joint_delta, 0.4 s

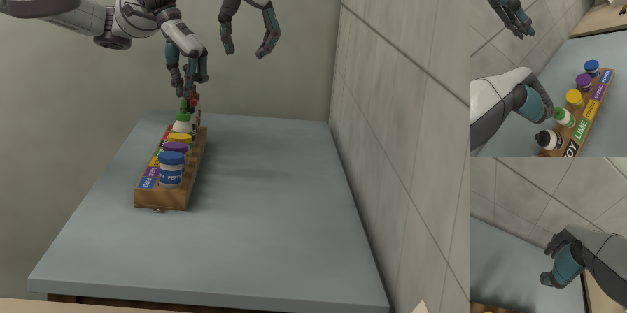R joints 120 23 -81 98 60 -88 71, 778 68 337, 0 0 -100, 100 3 0, 46, tips 21 24 153, 34 91 154, 9 91 154. L joints 73 60 -43 131 57 -78 35, 614 197 202, 2 0 -100, -91 40 -2, 0, tips 22 -46 153, 25 -67 155, 9 -54 93. Torso joints 455. Base. Camera 1040 -1432 554, -17 94 -29, 98 20 7

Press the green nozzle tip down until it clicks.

R500500500499500500500499t500500500i500500500m500500500 L491505486498486519502501t500496500i500503500m500500499 B500500500
